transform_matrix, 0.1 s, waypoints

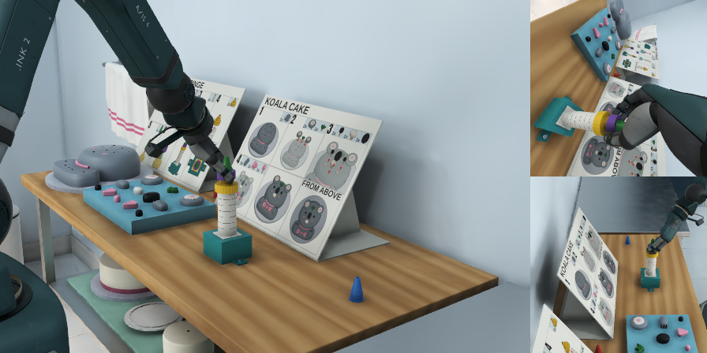R 604 235 970, 53 -27 -81, 46 89 1, 31, tips 14 22 124, 22 68 125, 4 68 125. Base. Camera -116 -687 1285, 64 72 -27, 75 -66 1
matrix: -0.715 0.456 0.530 0.604 0.370 0.890 -0.266 0.235 -0.593 0.006 -0.805 0.970; gripper: 0.031; thumb: 0.014 0.022 0.124; index: 0.022 0.068 0.125; middle: 0.004 0.068 0.125
base: 0.000 0.000 0.000

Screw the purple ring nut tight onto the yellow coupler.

matrix: -0.697 0.671 0.252 0.606 0.632 0.741 -0.227 0.233 -0.339 0.001 -0.941 0.970; gripper: 0.015; thumb: 0.016 0.030 0.123; index: 0.021 0.064 0.125
